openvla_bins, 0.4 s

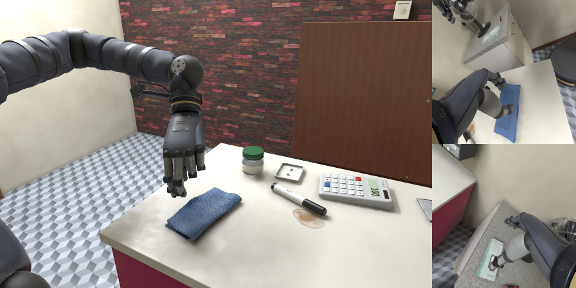R -74 106 102, 2 91 41, 86 19 -47, 96, tips 15 -12 123, 21 106 124, 4 106 125, -13 107 122, -28 104 102. L -69 77 580, 7 92 39, 7 -39 92, 43, tips 15 -18 124, 24 -75 125, 6 -76 125, -10 -40 66, -22 -39 60. Camera 376, -2 -91 -41

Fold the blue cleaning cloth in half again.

128 128 128 128 128 128 255 128 128 128 128 128 128 128 128 128 128 128 128 128 128 128 129 136 112 139 181 153 112 128 128 128 128 128 128 128 128 128 128 128 128 128 128 128
